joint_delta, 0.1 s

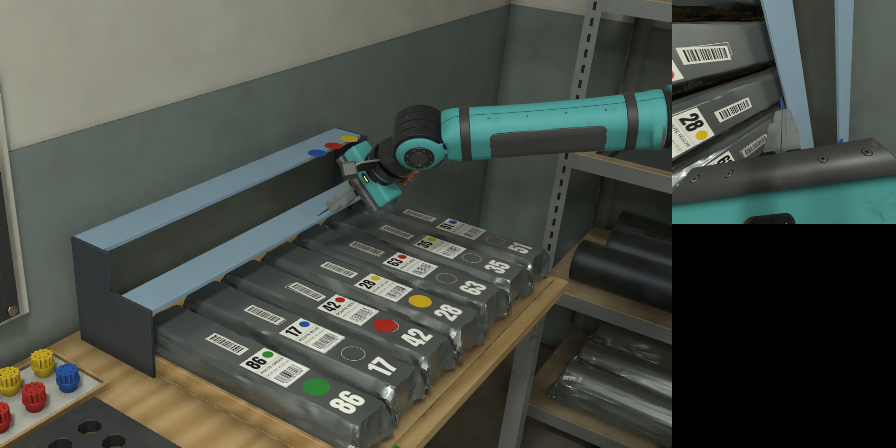R joints -9 7 93 -28 42 131, 871 59 199, 66 -21 -72, 69 -22 69, 0. Camera 509 1312 782, 25 -87 -43, -95 -30 5

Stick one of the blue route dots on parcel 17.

R440490521482537562501
